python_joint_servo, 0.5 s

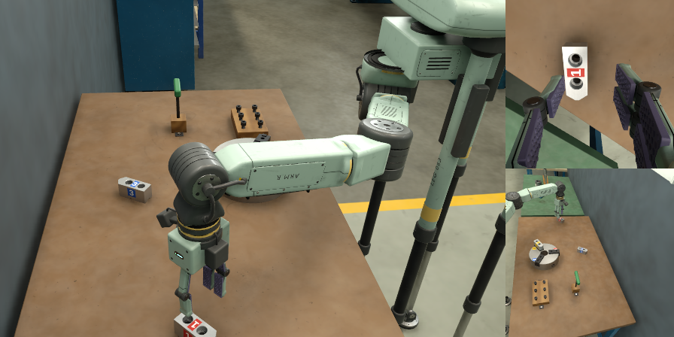R joints -71 100 87 54 83 99 65, 707 450 914, -1 -1 -100, -76 -65 1, 54. Torso joints 618. Base. Camera 745 1013 1544, -16 -82 -55, -99 16 5
arm.servo_j([-1.233, 1.750, 1.518, 0.944, 1.446, 1.727, 1.131])
arm.gripper.move(0.054)
torso.move(0.618)
base.move(0.000, 0.000, 0.000)

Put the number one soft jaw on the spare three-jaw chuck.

arm.servo_j([-1.198, 1.717, 1.546, 0.871, 1.479, 1.683, 1.171])
